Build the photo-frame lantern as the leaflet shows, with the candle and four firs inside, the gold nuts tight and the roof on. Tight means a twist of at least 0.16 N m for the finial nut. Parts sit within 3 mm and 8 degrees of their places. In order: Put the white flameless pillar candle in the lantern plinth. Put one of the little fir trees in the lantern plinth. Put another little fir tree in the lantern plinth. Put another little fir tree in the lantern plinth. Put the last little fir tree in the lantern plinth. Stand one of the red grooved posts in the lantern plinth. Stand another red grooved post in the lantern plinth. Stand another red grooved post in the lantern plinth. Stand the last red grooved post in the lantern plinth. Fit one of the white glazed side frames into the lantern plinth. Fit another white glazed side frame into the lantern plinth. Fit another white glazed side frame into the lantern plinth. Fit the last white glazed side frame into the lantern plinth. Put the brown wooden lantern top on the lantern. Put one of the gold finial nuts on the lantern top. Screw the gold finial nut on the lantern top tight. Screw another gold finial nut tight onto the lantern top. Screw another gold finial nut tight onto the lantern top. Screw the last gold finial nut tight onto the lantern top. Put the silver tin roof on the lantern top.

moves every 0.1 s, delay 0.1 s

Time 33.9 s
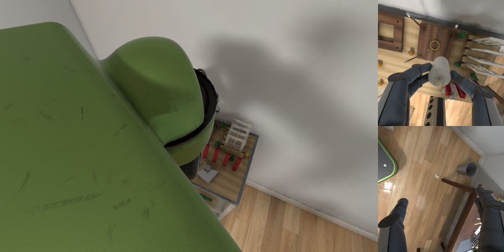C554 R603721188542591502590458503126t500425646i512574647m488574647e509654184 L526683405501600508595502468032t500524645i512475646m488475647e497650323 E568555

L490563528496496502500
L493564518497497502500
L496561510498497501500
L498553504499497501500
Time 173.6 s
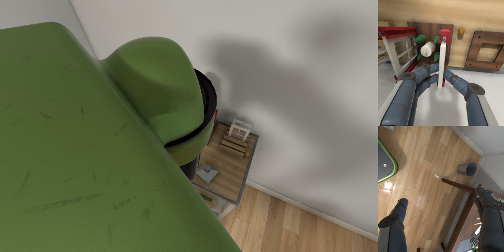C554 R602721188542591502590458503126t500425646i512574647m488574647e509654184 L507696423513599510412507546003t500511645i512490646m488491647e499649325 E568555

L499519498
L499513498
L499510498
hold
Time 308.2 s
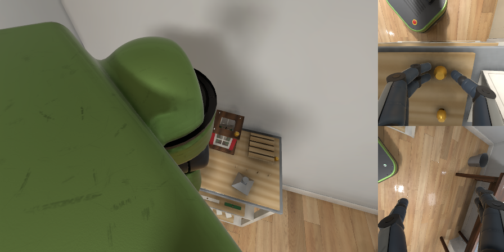C554 R603721188542591502590458503126t500425646i512574647m488574647e509654185 L464741346504600499407504538037t500528646i512473647m488473647e498653263 E568555

hold
Lt500495500i500506500m500505500
Lt500495500i500506500m500505500
Lt500495500i500506500m500505500
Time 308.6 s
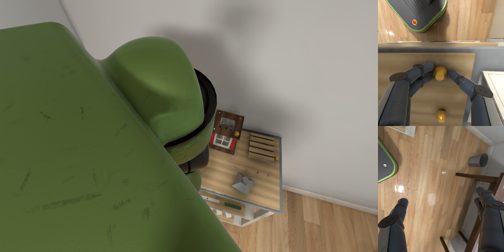C554 R603721188542591502590458503126t500425646i512574647m488574647e509654185 L464741346504600499407504538028t500523646i512478647m488478647e498653263 E568555

Lt500495500i500506500m500505500
Lt500495500i500506500m500505500
Lt500499500i500501500m500506500
Lt500495498i500504498m500504498
Lt500490496i500507497m500507497
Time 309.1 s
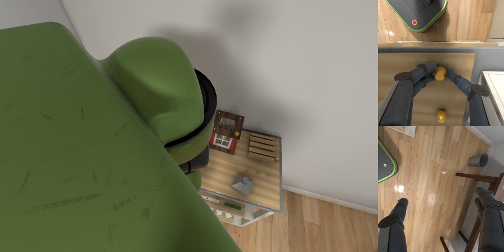C554 R603721188542591502590458503126t500425646i512574647m488574647e509654185 L464741346504600499407504538019t500519646i512483647m488482647e498653263 E568555

Lt500488495i500509497m500507497
Lt500491497i500507498m500506498
hold
hold
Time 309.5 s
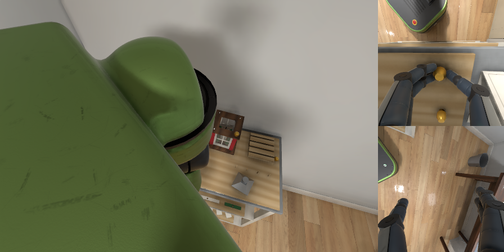C554 R603721188542591502590458503126t500425646i512574647m488574647e509654185 L464741346504600499407504538017t500517645i512483647m488483647e498653263 E568555

L500490500
L502480502
L507467506500499500500
L514459512
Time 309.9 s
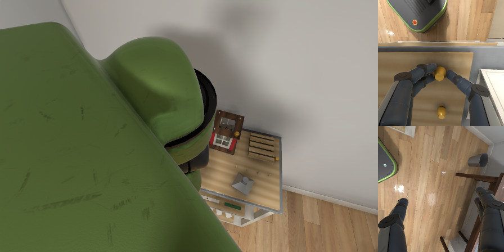C554 R603721188542591502590457503126t500425646i512574647m488574647e509654185 L465738347503600499407504538017t500517645i512483647m488483647e498653262 E568555

L523454520500498500500t500491496i500508497m500507497
L532453528500498500500t500490496i500509497m500508497
L540456535500497500500t500488496m500509497
L545460540500497499500i500510497
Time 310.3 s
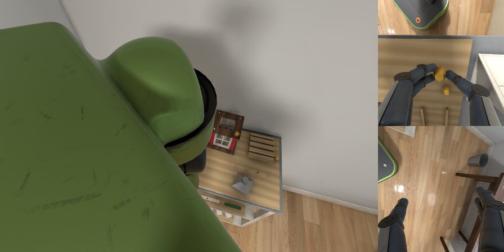C554 R603721188542591502590457503126t500425646i512574647m488574647e509654185 L472724353503600499407503536017t500517645i512484647m488483646e495653262 E568555

L549464543500496499500i500510496
L551467544499496499500t500489496m500510497
L552469545499496499500
L552471545499496499500
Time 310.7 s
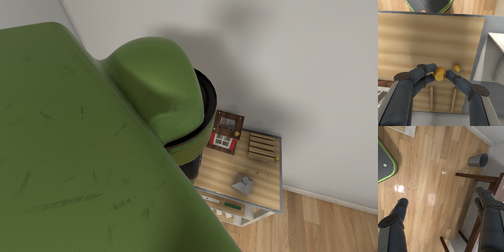C554 R603721188542591502590457503126t500425646i512574647m488574647e509654185 L487713366503600499405503532016t500517645i512484646m488483646e490656273 E568555

L552472545500497499500
L552472545500497499500
L553472545500497499500
L553473545500496499500
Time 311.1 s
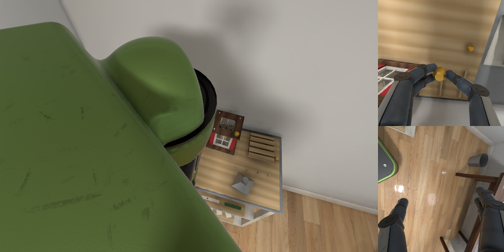C554 R603721188542591502590458503126t500425646i512574647m488574647e509654185 L503704380503600499404503529016t500517645i512484646m488483646e493657291 E568555

L553473545500496499500
L553474545500496499500
L553475546500497499500
L553477545500497500500
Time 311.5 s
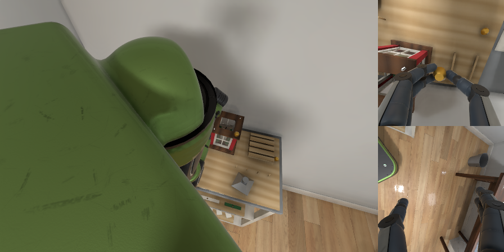C554 R602721188542591502590458503126t500425646i512574647m488574647e509654184 L520696395504600499403504524016t500517645i512484646m488483647e501654310 E568555

L551480544500497500500
L548483541500497500500
L542486536501497499500
L537490531501497499500
